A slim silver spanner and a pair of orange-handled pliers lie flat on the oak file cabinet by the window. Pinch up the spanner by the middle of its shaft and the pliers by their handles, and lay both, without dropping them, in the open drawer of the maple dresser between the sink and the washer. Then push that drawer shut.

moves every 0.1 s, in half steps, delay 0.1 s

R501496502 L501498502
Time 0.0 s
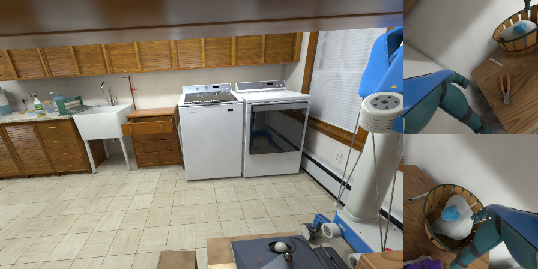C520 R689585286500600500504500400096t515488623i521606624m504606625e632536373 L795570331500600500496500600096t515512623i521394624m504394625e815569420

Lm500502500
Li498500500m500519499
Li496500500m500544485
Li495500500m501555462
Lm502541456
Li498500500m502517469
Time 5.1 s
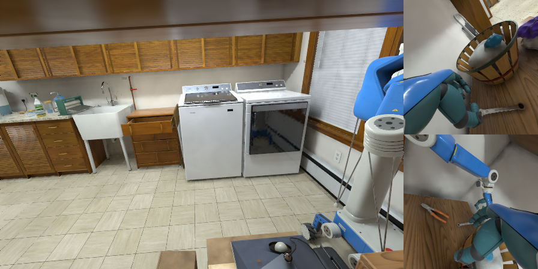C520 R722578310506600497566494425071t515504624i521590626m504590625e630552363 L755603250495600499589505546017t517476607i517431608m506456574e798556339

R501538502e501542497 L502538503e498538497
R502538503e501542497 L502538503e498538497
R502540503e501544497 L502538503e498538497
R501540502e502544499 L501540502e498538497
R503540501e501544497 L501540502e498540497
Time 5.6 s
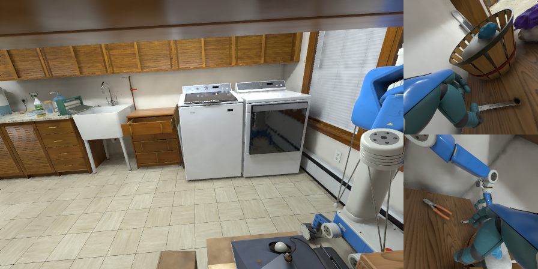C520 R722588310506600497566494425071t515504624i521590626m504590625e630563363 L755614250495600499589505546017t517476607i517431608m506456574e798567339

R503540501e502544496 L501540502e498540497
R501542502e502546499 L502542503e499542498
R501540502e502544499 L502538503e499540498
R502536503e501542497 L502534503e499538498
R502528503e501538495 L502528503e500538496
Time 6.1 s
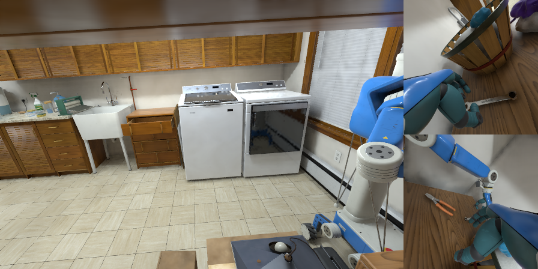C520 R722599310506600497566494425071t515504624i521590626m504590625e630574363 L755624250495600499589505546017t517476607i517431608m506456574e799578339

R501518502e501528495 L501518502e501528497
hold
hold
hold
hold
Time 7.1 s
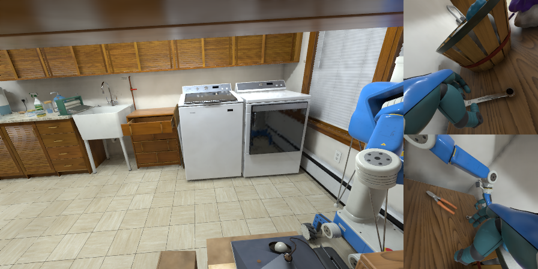C520 R722602310506600497566494425071t515504624i521590626m504590625e630577362 L754629250495600499589505546017t517476607i517431608m506456574e798581338

L487542501
L495534503
L499524503500498500500
L502520503
L501514502
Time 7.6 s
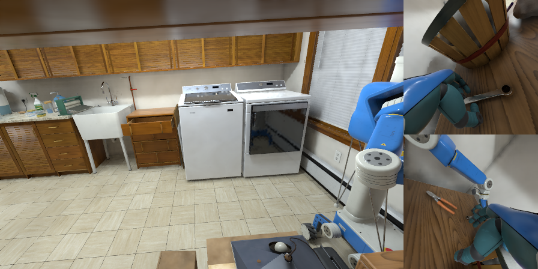C520 R722602310506600497566494425071t515504624i521590626m504590625e630577362 L752638249495600499588505547017t517476607i517431608m506456574e794579338

L501508502
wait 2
Lt499500500
hold
Lt500495500i500505500
hold
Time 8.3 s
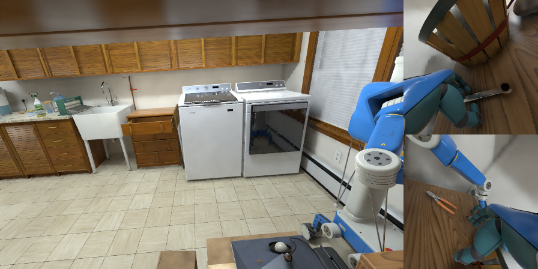C520 R722602310506600497566494425071t515504624i521590626m504590625e630577362 L752639249495600499588505547016t517475606i517432608m506456574e793578337

Li500505500
L500500504i501505500
Lt500498500i500505500
Lt500498500i500505500
Lt501497501i501505500
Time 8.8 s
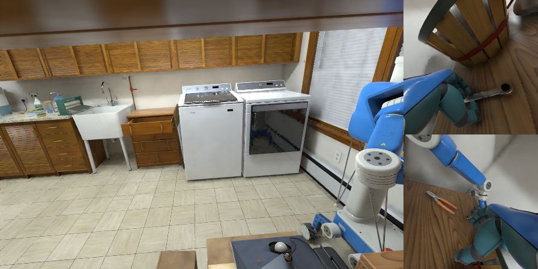C520 R722602310506600497566494425071t515504624i521590626m504590625e630577362 L751640249495600499588505547006t517470606i518440608m506456574e793578337

Lt501496501i501505500
Lt500499500i500501499
Lt500499499i500502498m500500499
Lt500498498i500503497m500500497
Lt501498499
Lt501497499i501504498m500500497
Li501504499m500500497
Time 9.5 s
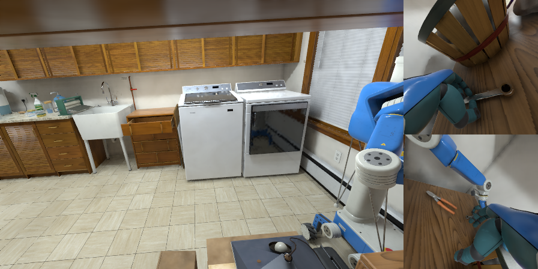C520 R722602310506600497566494425071t515504624i521590626m504590625e630577362 L752640249495600499588505547004t517467606i518441607m506456571e793578337

Lm500500497
hold
R505500501 L502494503m500500497
R510500501 L505488504
R516502500501498502500 L507478503t500499499m500500497
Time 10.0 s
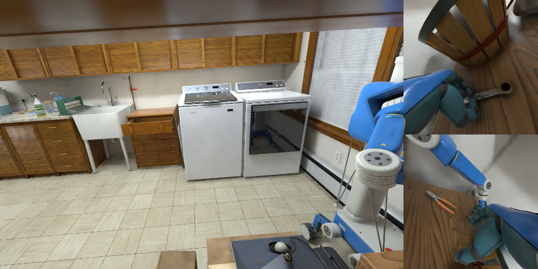C520 R723602310506600497566494425071t515504624i521590626m504590625e630578362 L752639250495600499588505547003t518467606i519442608m506456567e794579337

R521502499 L508470502
R527504498498496501500 L510462501500496500500t500498499i501505498m500499498
R530506496498496501500 L513452499500494500500
R539508495501496502500 L517438497498490501500
R548508494501496502500 L519428493497486499500
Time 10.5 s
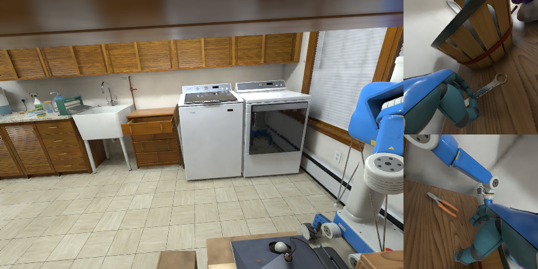C520 R729604309505600498568495427071t515504624i521590626m504590625e636580357 L754629249495600498586505550002t518467606i519443608m506455564e798582339

R556508492501494502500 L526414489497478499500
R564510489501494502500 L532398483497470499500t500496498i500504498
R568512489501492502500 L534392479497464499500
R568512489499492503500 L533394478496460498500e530470484
R562510490499494503500 L530400477498460497500
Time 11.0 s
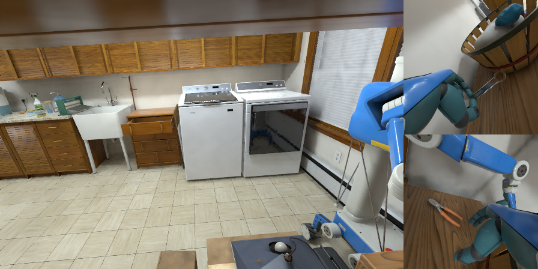C520 R744607306503600499572497431071t515504624i521590626m504590625e649583347 L761606244497600495571506571002t518467607i519444608m506455564e804580338

R559512493499494503500 L531406479496460498500
R557514494501494502500 L531410479497460499500
R556516492500492500500 L531414479497458499500
R555520490498494501500 L531414479497460499500
R558524491498494501500 L532418480496460498500
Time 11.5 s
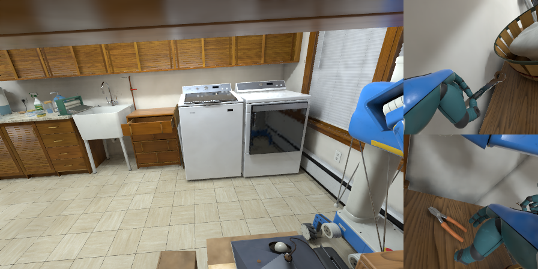C520 R759612303501600500576499435072t515504624i521590626m504590625e662585341 L769584238500600492542507591002t518467607i519444608m506455564e806570334

R560530491499492503500 L536418483497460499500
R564538489499492503500 L538420486497460499500
R551534492500494500500 L532434490498468501500
R528518497 L517462497498482501500
hold
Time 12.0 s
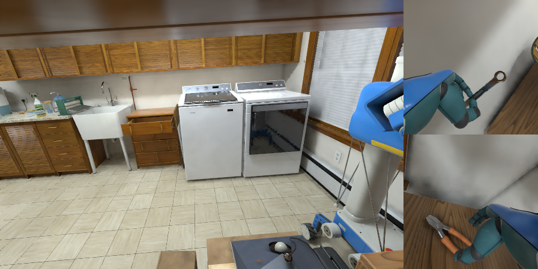C520 R771620301499600500579500439072t515504624i521590626m504590625e674587339 L777568234502600491515508599002t518467607i519444608m506455564e806561331

hold
L497498502499500498500
hold
L499496503t499496497i500503499
hold
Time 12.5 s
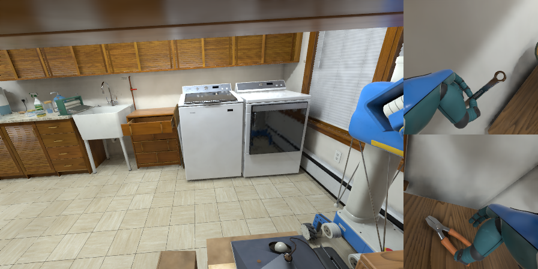C520 R771620301500600500579500439072t515504624i521590626m504590625e674587339 L777568234503600491514509599002t518466607i519444608m506455564e806561331

hold
R499496503
R499494503 L499494505
hold
R499496503 L500494504
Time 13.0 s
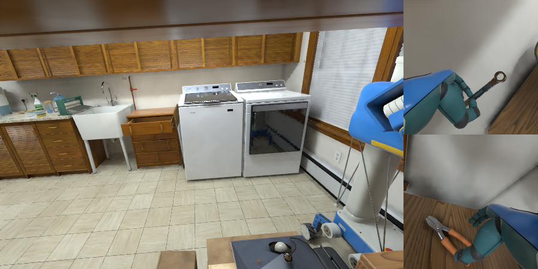C520 R771619301500600500579500439072t515504624i521590626m504590625e673587339 L777568234503600491514509599002t518466607i519444608m506455564e806561331

hold
hold
R498522501
R497546499
R498556501499502503500
R498546501
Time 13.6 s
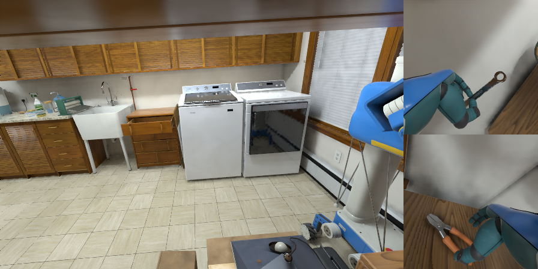C520 R771626301500600500579500439072t515504624i521590626m504590625e673590341 L777568234503600491514509599002t518466607i519444608m506455564e806561331

R499534503
R498526501 L499496503
R500518500
R499514503
R499508503
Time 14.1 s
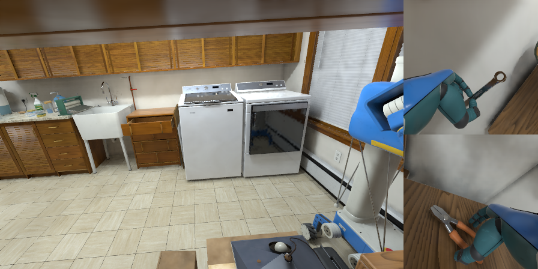C520 R771634300499600499579501438072t515504624i521590626m504590625e674592343 L777568234503600491514509599002t518466607i519444608m506455564e806561331

R499502503
hold
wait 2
Rt500507500i500496500m500495500
hold
Rt500506500i500496500m500495500
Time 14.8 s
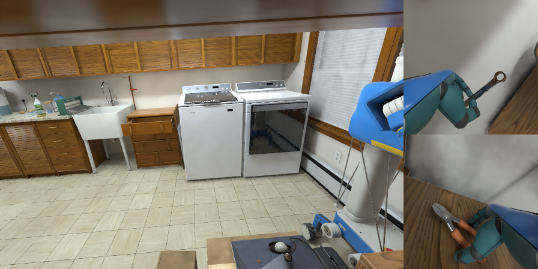C520 R771635300499600499579501438066t515507624i521588626m504588625e674593343 L777568234503600491514509599002t518466607i519444608m506455564e806561331

Rt500505500i500495500m500495500
Rt500505500m500495500
Ri500495500m500495500
Rt500504500i500495500m500495500
Rt500504500i500495500m500500499
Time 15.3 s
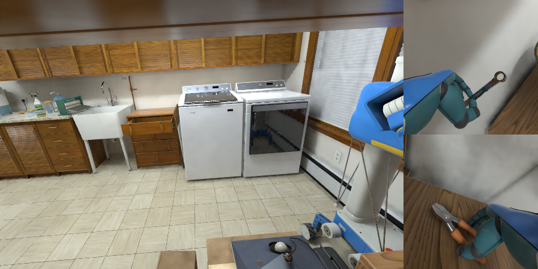C520 R771635300499600499579501438052t515514624i521581626m504581626e674593343 L777568234503600491514509599002t518466607i519444608m506455564e806561331

Rt500504500i500495500m500501500
Rt500499500i500498500
Rt500508499i500494499m500496499
Rt501518497i500488498m500492499
Rt502526494i500483497m500490498
hold
Rt502526494i499482496m500490498
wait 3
R499482503
R498466501 L499496505
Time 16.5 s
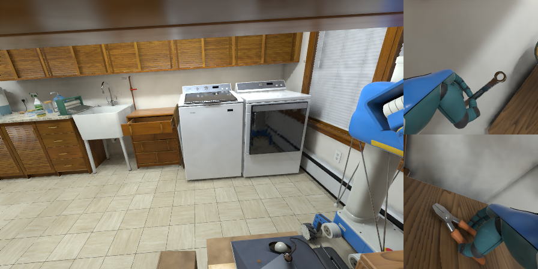C520 R771634301499600500579501438045t515518624i521577625m504579625e674592343 L777568234503600491514509599002t518466607i519444608m506455564e806561331

R498446501499502498500 L498496508500498500500
R497432502499504498500 L497498511
R491412501499508498500 L494500513502496499500
R484398500500512500500e492460475 L493500516502496499500
R474388499500518500500e488454472 L491500520501494502500
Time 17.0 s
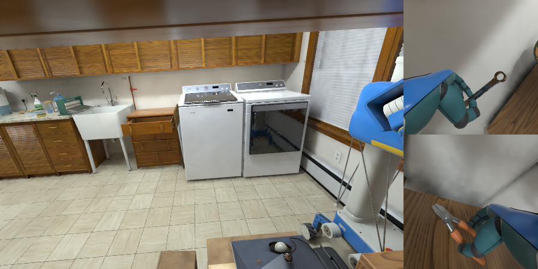C520 R769617300499600499575500434045t515518624i521577625m504579625e672586339 L776569236503600492512508599002t518466607i519444608m506455564e806562331

R464382498497524499500 L489502525501492502500
R451388497497530499500 L488504531503490501500
R441394496497536499500 L486506534504488500500
R429408491497540499500 L485506537503486501500
R421420489497542499500 L484508540503486501500
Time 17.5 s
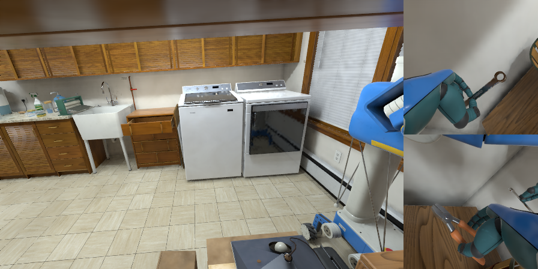C520 R758593299500600497558498419045t515518624i521576625m504578625e667576335 L774570242503600494504506600002t518466607i519444608m506455564e806568333

R413438487499542498500 L484508540503486501500
R406448487499542498500 L484508543504486500500
R398464487497542499500 L482508544504486500500
R392476484498542501500 L483508545504484500500
R386488482500540500500e427480530 L483508545504484502500
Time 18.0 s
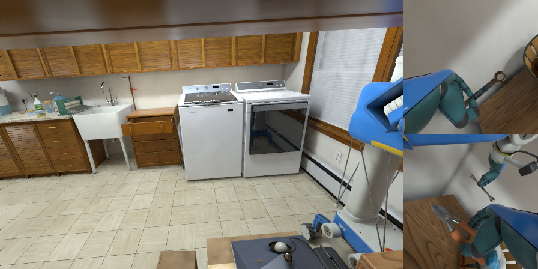C520 R735580295500600495525495403045t515518624i521576625m504578625e655572338 L770573252503600497492504600002t518466607i519444608m506455564e804574335

R391494482499536498500e419468535 L484508543504484502500e501512506
R427498491499524498500e442476528 L490504530
hold
hold
R505496501499500503500 L504498502
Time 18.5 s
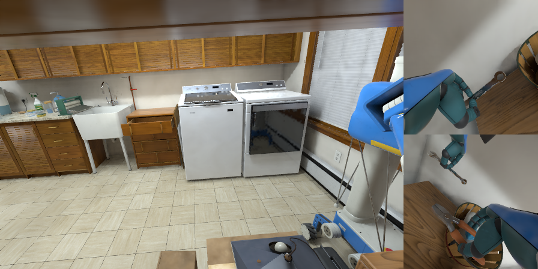C520 R717580292501600495505495400045t515518624i521576625m504578625e644568343 L767575259503600499483502599002t518466607i519444608m506455564e805576336

R503496501
hold
B498500500
B494500500
B487500501
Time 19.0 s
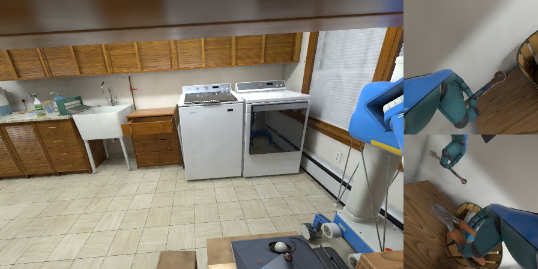C520 R717580292500600495505495400045t515518624i521576625m504578625e644568344 L767575260502600499483501599002t518466607i519444608m506455564e805576337

B479501501
B471501501
B465501501
B458501502
B453502502
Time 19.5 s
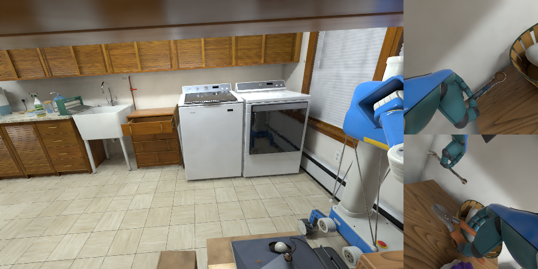C520 R718580307500600495505495400045t515518624i521576625m504578625e644568359 L767575274502600499483501599002t518466607i519444608m506455564e805576354

B446502502
B442502502
B437502502
B435502502
B431502503
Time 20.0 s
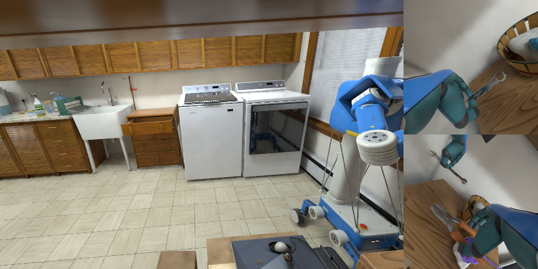C520 R718580337500600495506495400045t515518624i521576625m504578625e645568390 L768575305502600499482501598002t518466607i519444608m506455564e805576386

B429502503
B426502503
B426502502
B427502502
Rt501526493i500483497 B427502503
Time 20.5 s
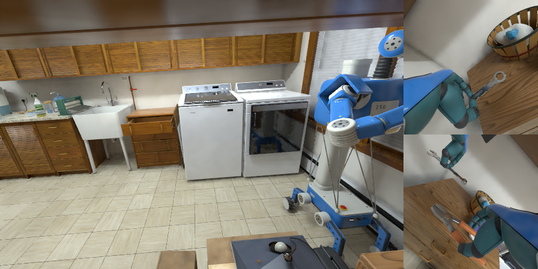C520 R719580375500600495507495400045t515518624i521576625m504578625e644568428 L769575344502600499481501598002t518466607i519444608m506455564e805576425

B429502503
B431502503
B434502502
B437502502
B443502502
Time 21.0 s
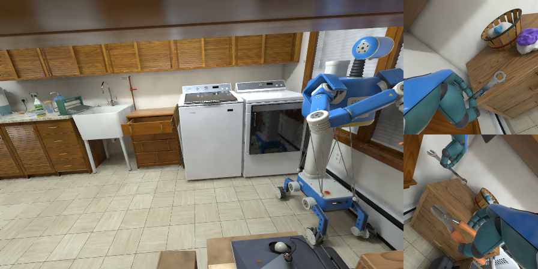C520 R719580412500600495508495400045t515518624i521576625m504579625e644568464 L769575381502600499480501598002t518466607i519444608m506455564e804576462

B448502502
B452502502
B458501502
B465501501
B472501501
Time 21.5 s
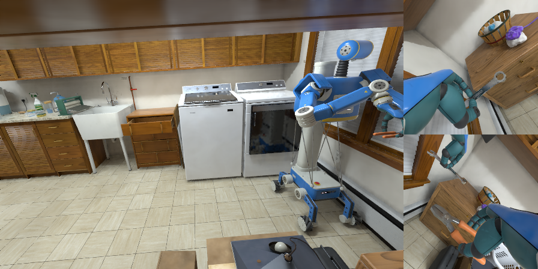C520 R719580438500600495508495400045t515518624i521576625m504579625e643568487 L769575407502600499479501598002t518466607i519444608m506455564e804576487

B479501501
B487500500
B494500500
B500498499
B504495496
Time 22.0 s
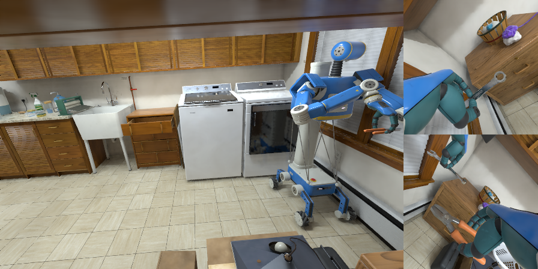C520 R718580446500600495509495401045t515518624i521576625m504579625e643568493 L769575415502600499479501598002t518466607i519444608m506455564e804576493

B507492492
B509488488
B512483484
B515479481
B517476478
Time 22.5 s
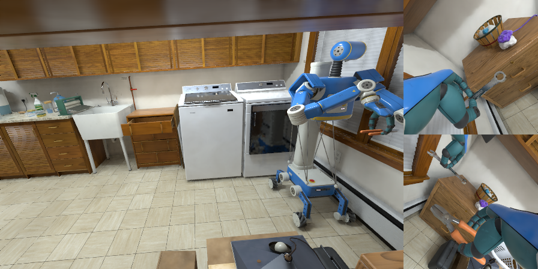C520 R707580442499600495504495400045t515518624i521576625m504579625e632568492 L757575409502600499483501599002t518466607i519444608m506455564e792576484

B520472474
B523469470
B525466467
B527462464
B529458462
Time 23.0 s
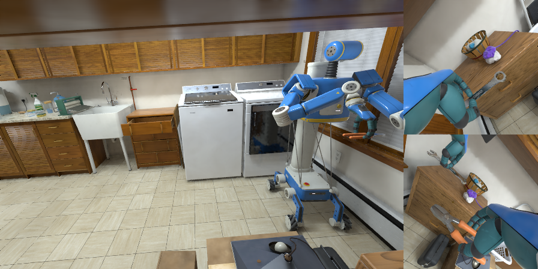C520 R676580433499600495494495400045t515518624i521576625m504579625e605568492 L722575395502600499494501600002t518466607i519444608m506455564e764576465

B530455459
B532452456
B534450453
B537447450
Rt503526494m501490498 B538445449
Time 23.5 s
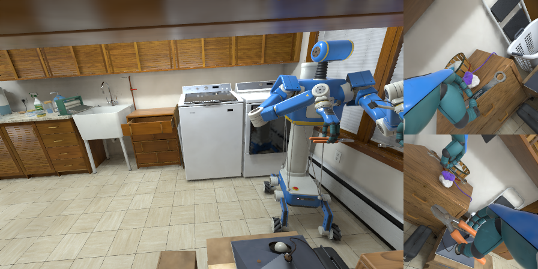C520 R623580427498600495476495403045t515518624i521576625m504579625e567568497 L661575381502600499512501599002t518466607i519444608m506455564e718576444

B538444448
B539441446
B541439444
B542438443
B541438443
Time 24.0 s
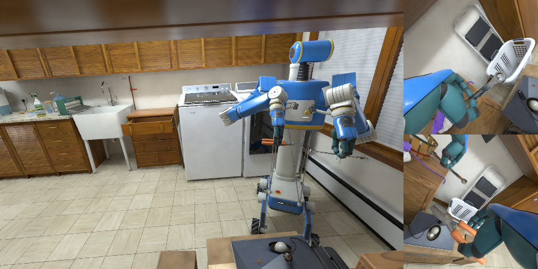C520 R569580430497600496459495409045t516518624i522576625m505578625e522568511 L598575379502600498530501595002t518466607i519444608m506455564e660576429

B542437442
B543436441
B542437441
B542436441
B543437442
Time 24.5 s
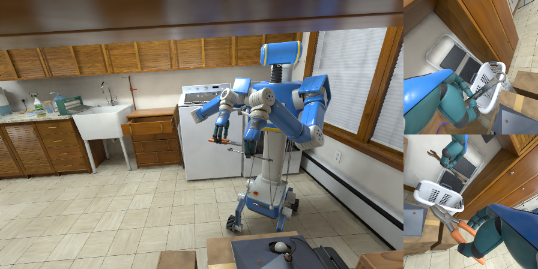C520 R507580447497600497440495420045t516518624i522576625m505578625e478568537 L524575391501600498550501587002t518466607i519444608m506455564e595576426

B542438443
B541438443
B540440445
B540441445
B538443447
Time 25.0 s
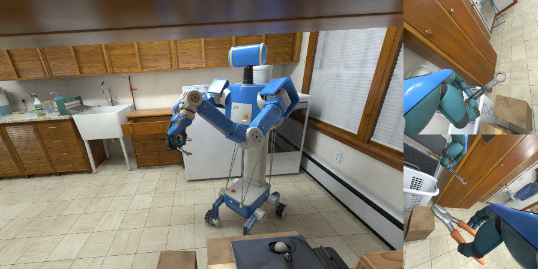C520 R451580477496600497424495435045t516518624i522576625m505578625e443568569 L456575417501600498567501574002t518466607i519444608m506455564e534576437

B537445449
B536447451
B535449453
B533452455
B532455457
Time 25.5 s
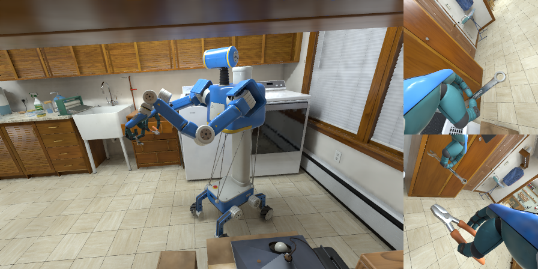C520 R408580511496600498414495450045t516518624i522576625m505578625e418568603 L402575452501600497580501561002t518466607i519444608m506455564e484576456

B529458461
B526461464
B525464467
B523469470
B520472473
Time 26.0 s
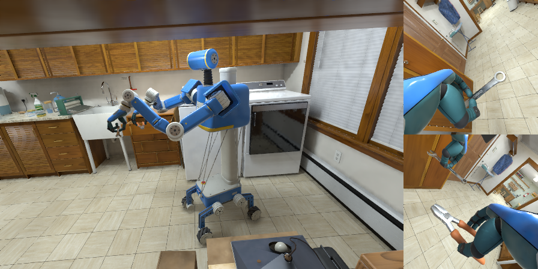C520 R381580542495600498408495462045t516518624i522576625m505578625e403568630 L367575484500600497587501549002t518466607i519444608m506455564e450576476

B517475477
B515479480
B513483484
B510487487
B507491491
